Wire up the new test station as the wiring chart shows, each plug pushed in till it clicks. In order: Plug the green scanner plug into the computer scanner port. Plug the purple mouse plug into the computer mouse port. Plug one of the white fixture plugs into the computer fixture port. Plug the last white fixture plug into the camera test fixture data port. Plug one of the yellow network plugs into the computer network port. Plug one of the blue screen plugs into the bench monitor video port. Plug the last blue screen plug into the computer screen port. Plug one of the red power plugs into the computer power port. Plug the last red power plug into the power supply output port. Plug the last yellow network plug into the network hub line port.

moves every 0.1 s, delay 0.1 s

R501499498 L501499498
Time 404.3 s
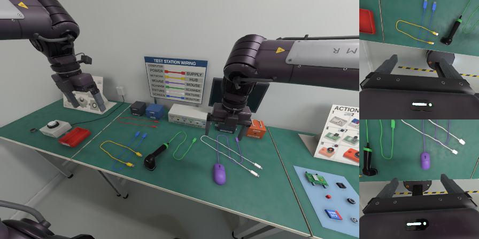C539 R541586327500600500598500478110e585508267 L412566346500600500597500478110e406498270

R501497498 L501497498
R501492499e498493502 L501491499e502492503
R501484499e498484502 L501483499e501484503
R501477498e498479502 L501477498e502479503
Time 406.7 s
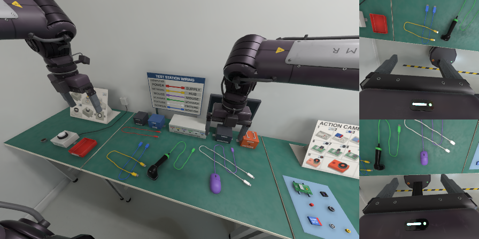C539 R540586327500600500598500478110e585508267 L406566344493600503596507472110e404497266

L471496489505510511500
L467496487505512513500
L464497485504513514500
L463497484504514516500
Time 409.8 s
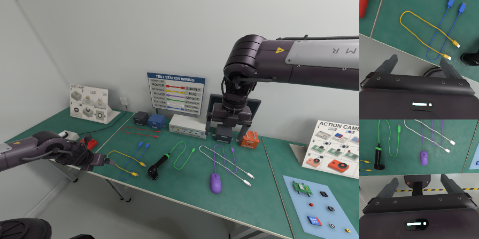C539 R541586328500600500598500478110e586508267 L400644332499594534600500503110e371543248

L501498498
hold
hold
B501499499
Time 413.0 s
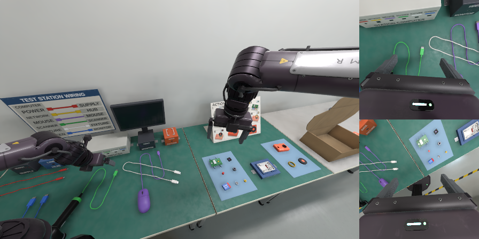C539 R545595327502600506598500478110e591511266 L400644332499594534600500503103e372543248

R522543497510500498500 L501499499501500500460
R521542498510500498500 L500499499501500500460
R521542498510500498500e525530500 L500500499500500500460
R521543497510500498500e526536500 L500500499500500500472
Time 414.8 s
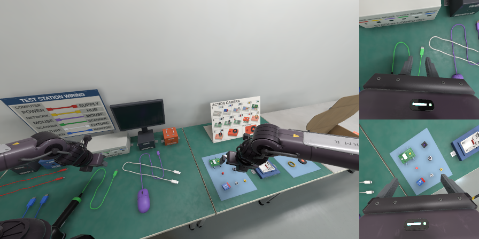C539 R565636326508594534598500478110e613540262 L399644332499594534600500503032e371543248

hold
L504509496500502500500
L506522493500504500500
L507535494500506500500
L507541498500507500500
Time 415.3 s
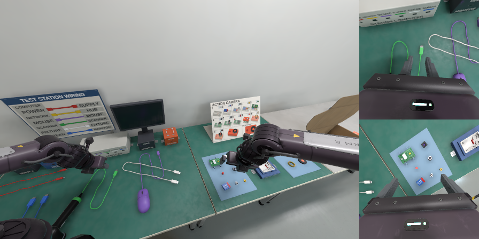C539 R565636326508594534598500478110e613540262 L401650331500594534600500499032e371545251

L505535502500505500500
L502524504
L501511502
hold
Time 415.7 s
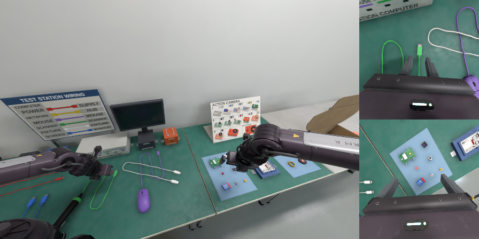C539 R565636326508594533598500478110e614540262 L403665331502594534600500493032e371551257

hold
L501499499
L501502500
L501514505500498500500
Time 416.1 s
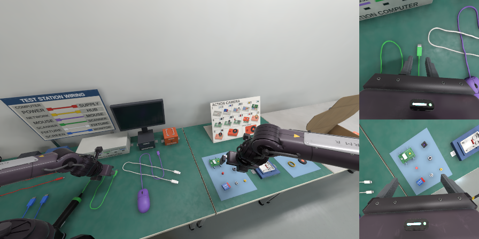C539 R565636326508594534598500478110e613540262 L403665332502594534600500493032e371552257

L502526510500496500500
L502527510
L501521507500498500500
L501510503501499500500
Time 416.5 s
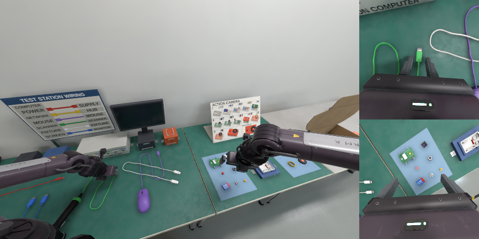C539 R565636326508594533598500478110e614540262 L403675336501594534600500497032e373560263

hold
L501499498500500500468
hold
hold
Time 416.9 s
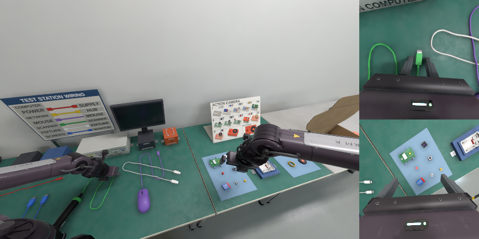C539 R565636326508594534598500478110e613540262 L403677336501594534600500498032e373560264

hold
hold
hold
L500499499
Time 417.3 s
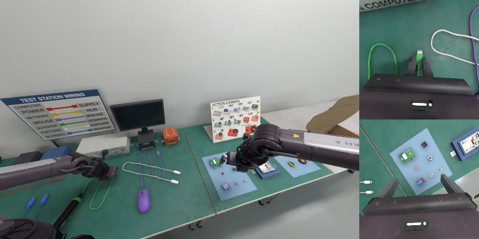C539 R565636326508594533598500478110e613540262 L403677336501594534600500498015e373560264

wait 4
L500499499
hold
hold
hold
L499488501
L496475503
L491464508500497500500
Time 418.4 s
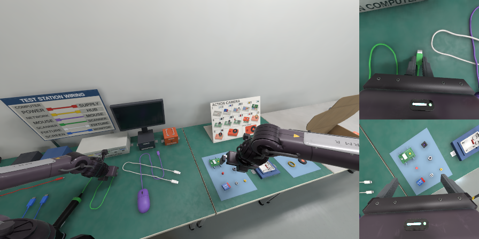C539 R565636326508594533598500478110e614540262 L402673337501594534600500498015e373558262

L486460512500493500500
L476468519500489500500
L469482525500488500500
L469503530500487500500
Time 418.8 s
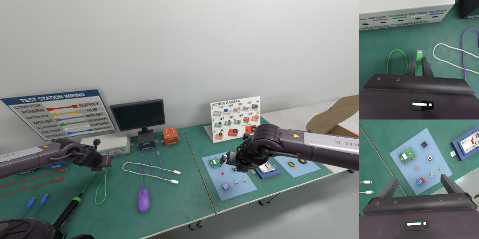C539 R565636326508594534598500478110e613540262 L394659344497594534600499510015e372555261

L475519530500488500500
L486522521500492501500
L495516512
L500508504
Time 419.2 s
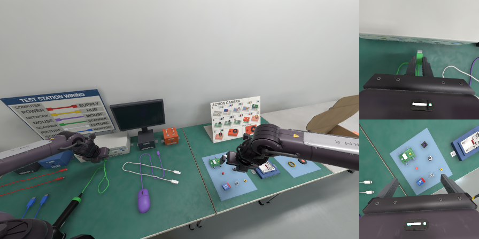C539 R565636326508594533598500478110e614540261 L385666355492594532597500524015e375564268

hold
L500499498
hold
hold
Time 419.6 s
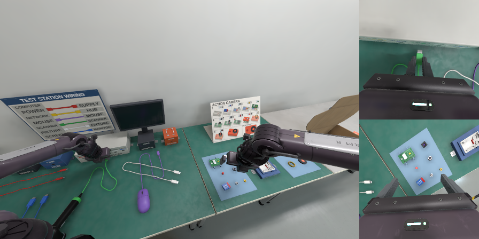C539 R565636326508594534598500478110e614540262 L385668356492594533597500524015e375564269

L499499502
L497499506
L498499507
L499499507
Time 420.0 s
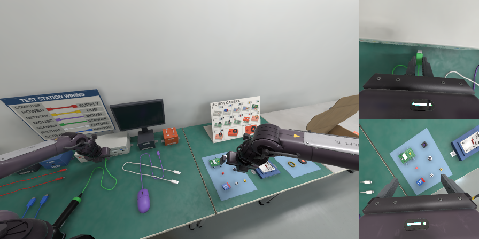C539 R565636326508594533598500478110e614540262 L383668358492594533597500524015e376566271

L499498507
L499498507
L498499510
L497499513501500500500
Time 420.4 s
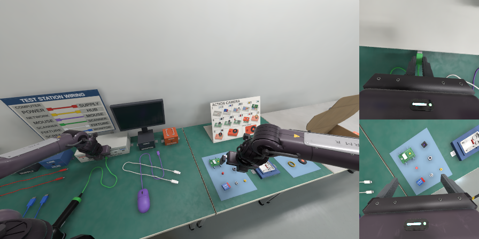C539 R565636326508594534598500478110e613540263 L383668361492594532597500524015e377567273

L497499512
hold
hold
L499499502
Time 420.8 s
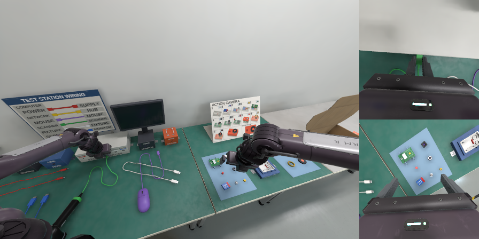C539 R565636327508594534598500478110e613540263 L382668363493595531597500524015e377568275

L500499497
L501499496
hold
hold
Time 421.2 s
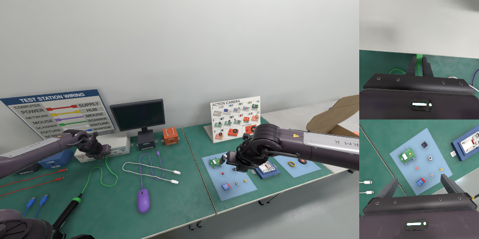C539 R565636326508594533598500478110e614540262 L383668361492594533597500524015e377567272

hold
hold
L501499497500500500517
hold
L501499497
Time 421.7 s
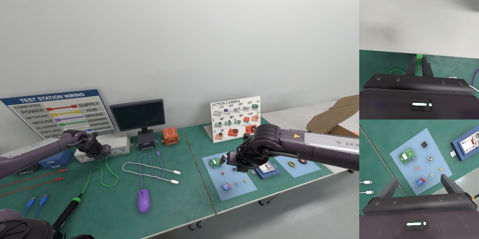C539 R565636326508594533598500478110e614540262 L383668361492594534597500524015e377567272

hold
hold
hold
hold
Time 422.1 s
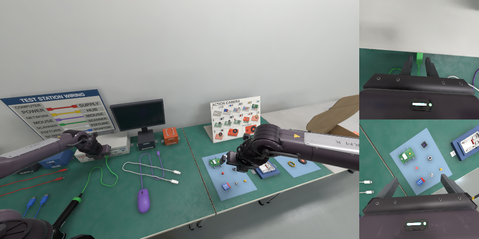C539 R565636326508594534598500478110e614540262 L383668361492594533597500524032e377567272

hold
hold
L505489494
L511479490
L520471488
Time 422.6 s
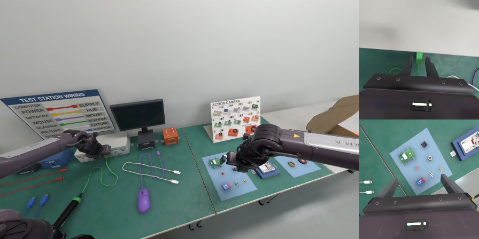C539 R565636326508594533598500478110e614540262 L384665359492594533597500524032e376564270

L529469487
L539476491
L545485497
L548494502
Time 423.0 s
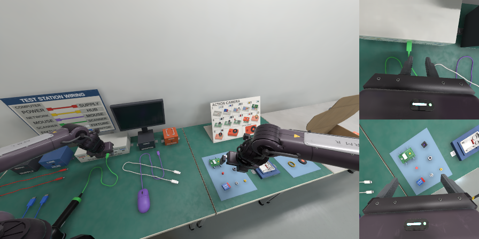C539 R565636326508594534598500478110e614540262 L398654356492594534597500524032e375562270

L549498505e512516524
L549500506e516517528
L549500506e518517529
L549501504
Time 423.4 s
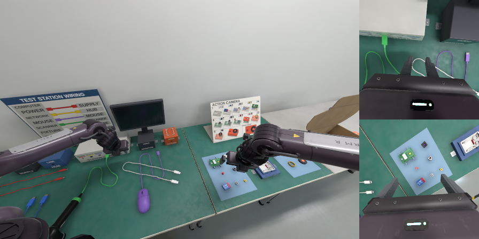C539 R565636326508594533598500478110e613540262 L419653358492594533597500524032e381569280

L549500505
L549500505
L548500505
L548500506
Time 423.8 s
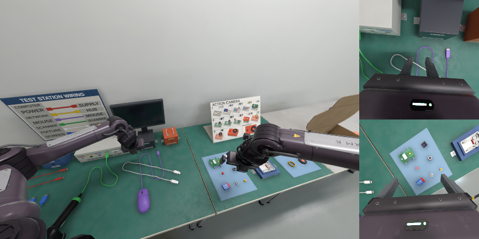C539 R565636326508594533598500478110e613540262 L440654360492594533597500524032e391576291

L548502506
L544511508
L537519511
L521521509
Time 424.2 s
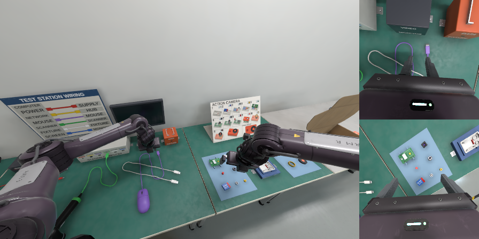C539 R565636326508594534598500478110e613540262 L460657364492594533597500524032e406583301

L506519506
L499511503
hold
hold
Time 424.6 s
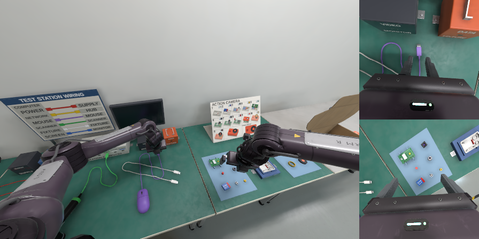C539 R565636326508594534598500478110e613540261 L463664367492594533597500524032e408585302

hold
L500505501500497500500
L499512504500494500500e510502505
L499519506500492500500
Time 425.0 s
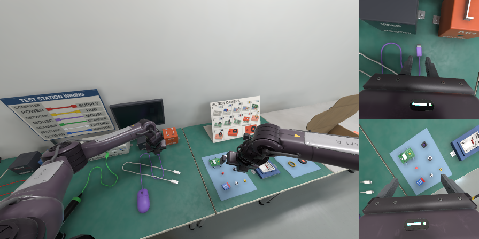C539 R565636326508594534598500478110e613540262 L463666368491594533596500527032e410585303

L498522508501491500500
L498520506501494500500
L498515504
L499507502500500500500
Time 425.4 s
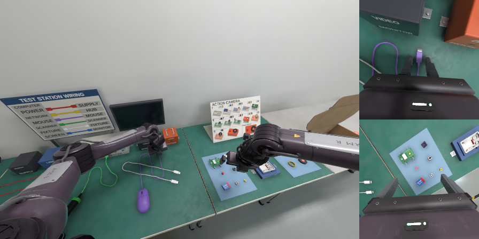C539 R565636326508594533598500478110e613540261 L462675371488594532593500537032e414588303

hold
hold
L500499499500500500468
hold
hold
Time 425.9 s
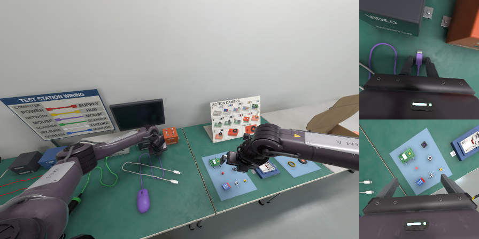C539 R565636326508594534598500478110e613540262 L462676371487594532593500537032e415589303

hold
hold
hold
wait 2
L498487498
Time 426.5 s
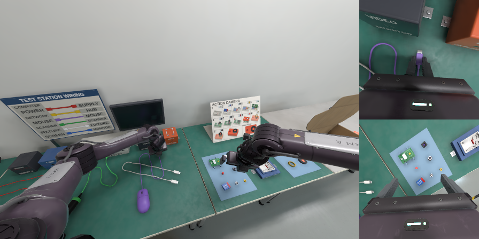C539 R565636326508594534598500478110e613540262 L462676371487594532593500537015e415589303

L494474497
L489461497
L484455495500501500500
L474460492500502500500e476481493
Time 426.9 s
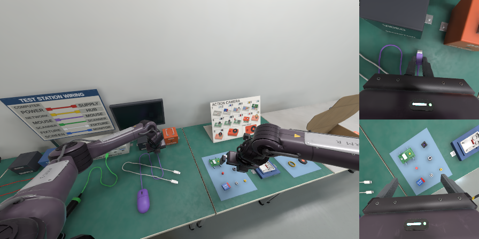C539 R565636326508594533598500478110e613540261 L459664371488594532593500536016e408584302

L463470489500502500500
L454484486500502500500
L450496484499502500500
L450501484499502500500
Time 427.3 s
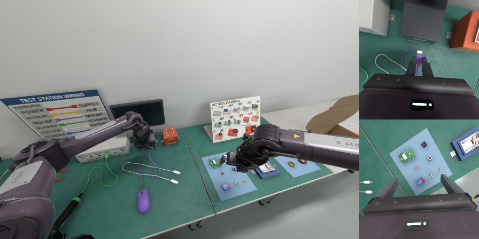C539 R565636326508594534598500478110e613540262 L442654366489594533594500533015e393577293

L450502485500502500500
L450502485
L451501484500502500500
L451501484500502500500
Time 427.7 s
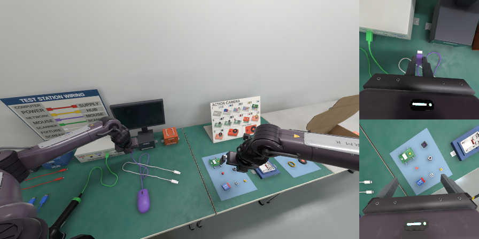C539 R565636326508594534598500478110e613540262 L420655360490594533595500531015e380570279

L450502485500502500500
L450502485500502500500
L450502484500502500500
L451502484500502500500
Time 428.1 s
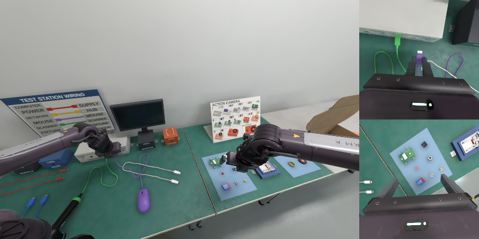C539 R565636326508594534598500478110e614540262 L398656354491594533596500528015e374561267

L452505486501502500500
L455514494501502500500
L462523501
L478523506500501500500
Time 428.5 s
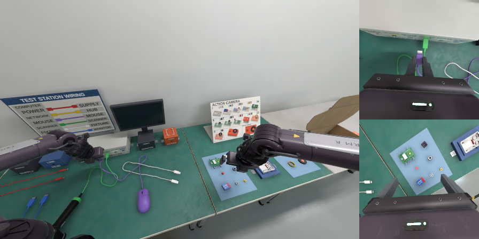C539 R565636326508594534598500478110e614540262 L377661350492594533597499525015e373558264

L492518507
L499509504500500501500
hold
hold
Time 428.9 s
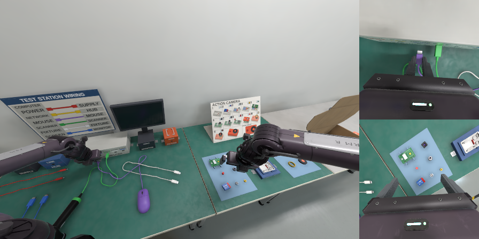C539 R565636326508594533598500478110e614540262 L373668353492594533597500524015e374561266

hold
L500499499
L500501500
L500509501
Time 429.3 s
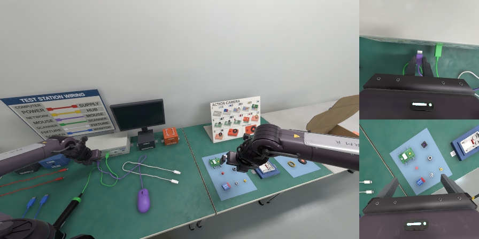C539 R565636326508594534598500478110e614540262 L373668353492594533597500524015e374562266

L500516503
L500517503
L500513503500500500510
L500507500
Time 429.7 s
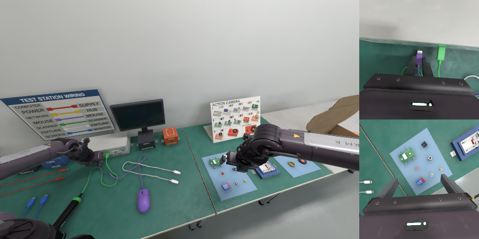C539 R565636326508594533598500478110e614540262 L372674354492594533597500524015e376566269

L501504499
hold
L500501500
hold
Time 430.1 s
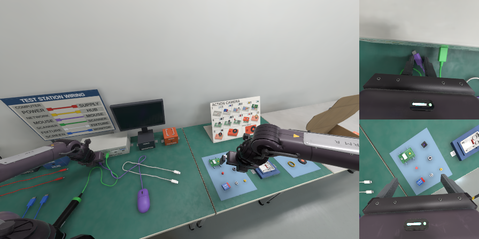C539 R565636326508594534598500478110e613540262 L372676355492594533597500524025e376567270

hold
hold
L501500501
L502500501
L503499502
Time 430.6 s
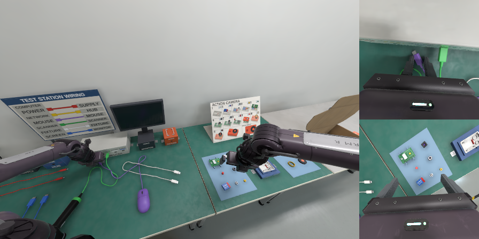C539 R565636326508594534598500478110e613540262 L372676355492594533597500524025e376567270

L504499503501500500500
hold
hold
hold
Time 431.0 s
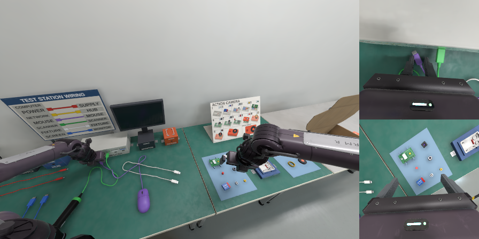C539 R565636326508594534598500478110e613540262 L373676356492594533597500524025e376567270

hold
L501501499500500500491
hold
hold
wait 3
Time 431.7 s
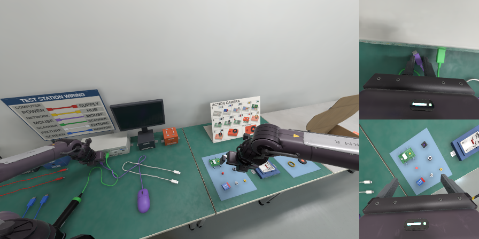C539 R565636326508594534598500478110e613540262 L373675356491594533597500525021e376567270

hold
hold
L501501500500501499505
hold
L501501500500500500500
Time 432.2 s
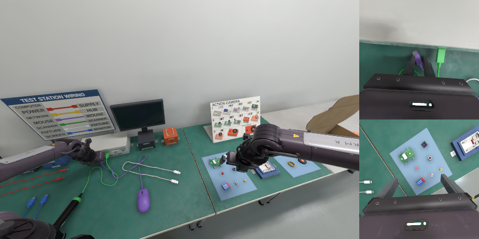C539 R565636326508594534598500478110e613540263 L373675356492594533597500524021e376567270

hold
hold
hold
hold
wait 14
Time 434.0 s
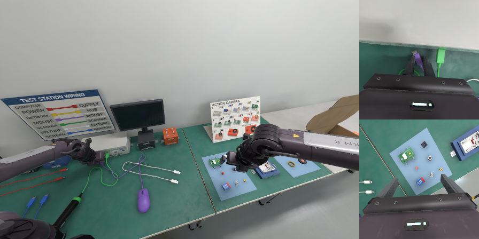C539 R565636326508594534598500478110e613540262 L373675356491594533597500524020e376567271

hold
hold
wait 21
L502501499500500500509
hold
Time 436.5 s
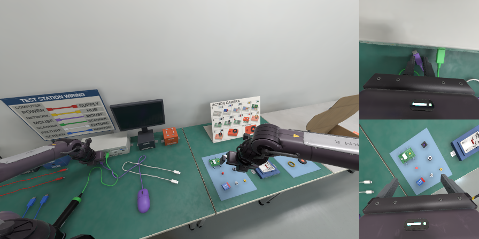C539 R565636326508594534598500478110e613540262 L373675356491594533597500525020e376567270

hold
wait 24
L501501498
hold
hold
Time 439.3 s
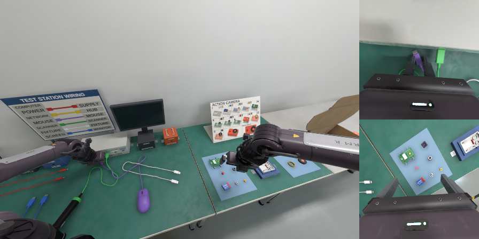C539 R565636326508594534598500478110e613540262 L373675356491594533597500525020e376567270

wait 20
L501501499500497499500
L500501500500492499500
L499501500500488500500
L499501500500486500500
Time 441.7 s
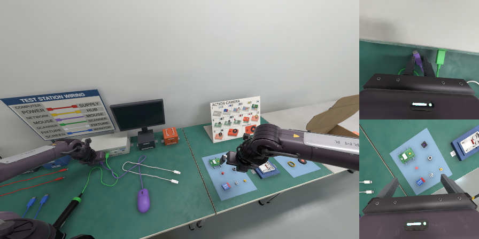C539 R565636326508594534598500478110e613540262 L373675356489594533595500532020e376568271

L499501500500485500500e504504509
L499502500500485500500
L499501500500485500500
L500500499500486500497
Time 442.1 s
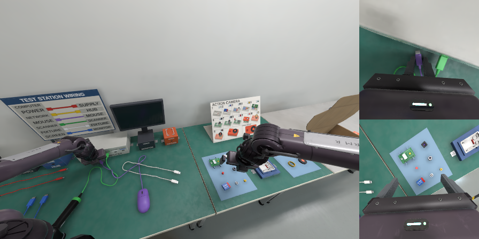C539 R565636326508594533598500478110e614540262 L373676356482594529585500552019e378569273

L500499498500488500496
L501500498500490500509
L501500498500493500497
hold
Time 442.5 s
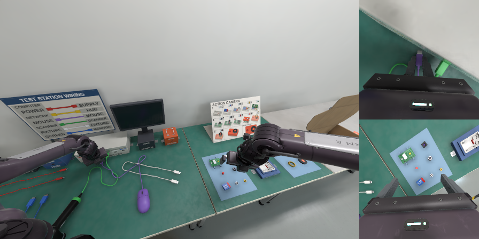C539 R565636326508594534598500478110e614540262 L372676356478594525575500566016e379571275

hold
hold
hold
hold
L501499499500500501492
